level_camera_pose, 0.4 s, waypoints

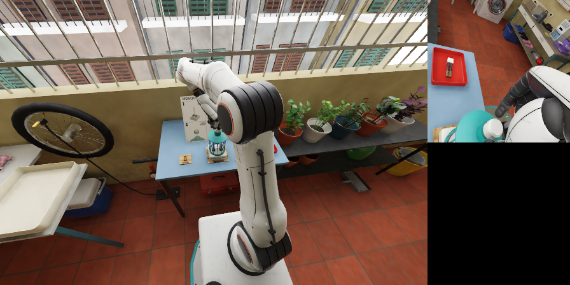R 23 501 545, -1 100 0, 87 1 -49, 25, tips 21 34 176, 22 99 178, 9 63 97, -14 58 86, -31 56 78. Base. Head -9 49. Camera 1615, 0 75 66, 100 0 0
R506625386499600500587501451025t500500500i500500500m500500500r500500500l500500500 B500500500 E500500

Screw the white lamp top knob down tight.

R505625386500600500593500537025m499499508r500500506l500499507
